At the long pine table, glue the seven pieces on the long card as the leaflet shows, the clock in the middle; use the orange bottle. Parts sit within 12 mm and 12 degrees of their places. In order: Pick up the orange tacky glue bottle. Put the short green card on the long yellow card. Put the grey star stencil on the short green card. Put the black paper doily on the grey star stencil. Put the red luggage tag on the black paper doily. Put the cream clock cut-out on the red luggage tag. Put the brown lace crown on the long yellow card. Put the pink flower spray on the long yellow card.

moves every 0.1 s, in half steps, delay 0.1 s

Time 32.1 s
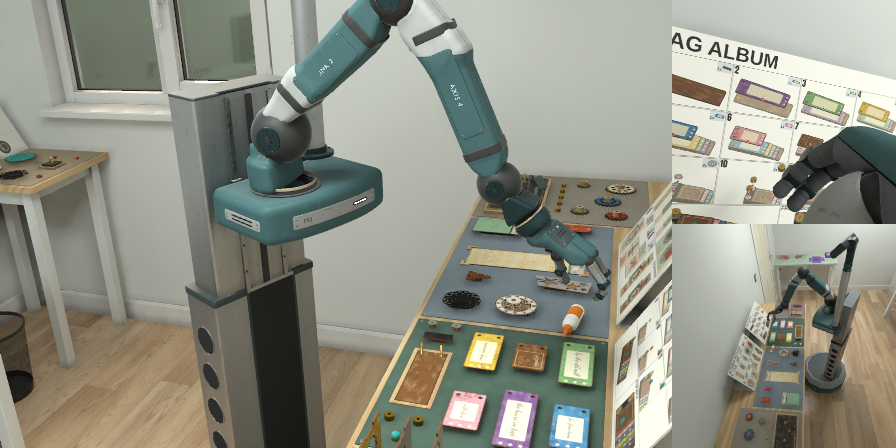C522 R602651546528592526568500427052t515513625i521580625m504580625e525527566

B500500570
B500500563
B500500556
R499500498 B500500547
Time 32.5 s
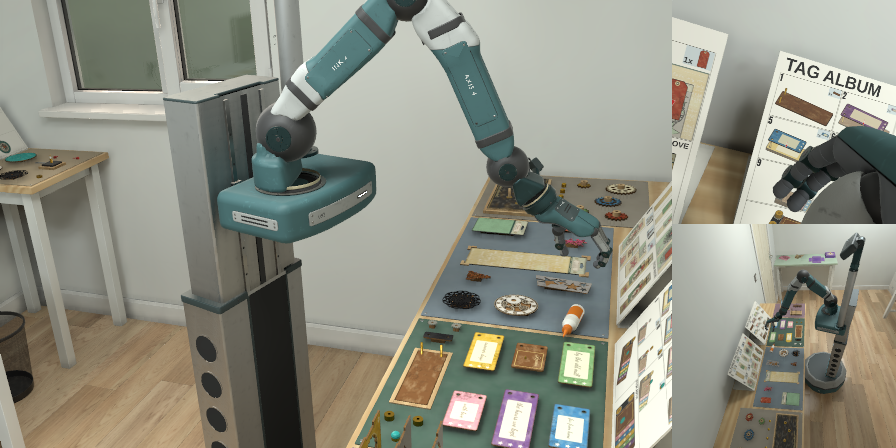C522 R609651574523592531580500441052t515513625i521580625m504580625e530527579

B499500538
B499500529
B500500520
B500500510
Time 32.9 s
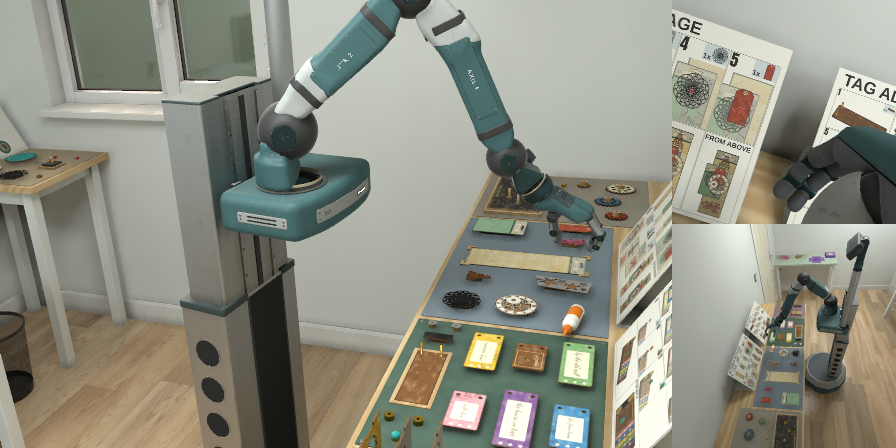C522 R610651588520592533586500448052t515513625i521580625m504580625e531527586

R500500497
hold
hold
hold
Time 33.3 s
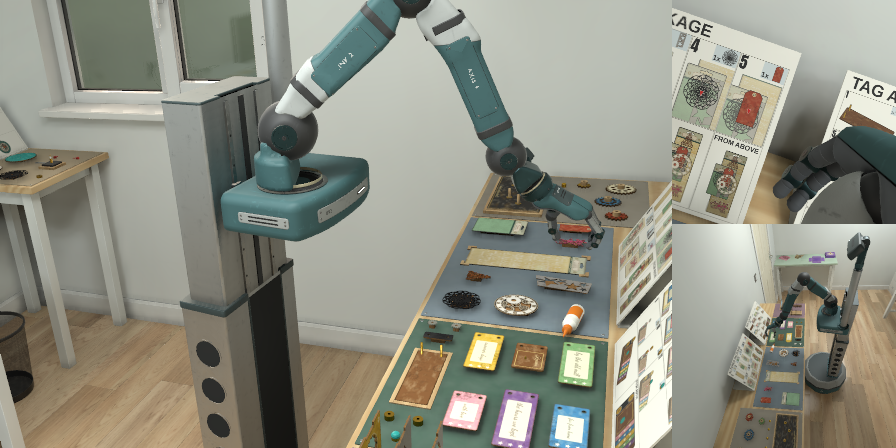C522 R610651588520592533586500449052t515513625i521580625m504580625e531527586

R502524499
R502550496
R503572495498500501500
R505580493
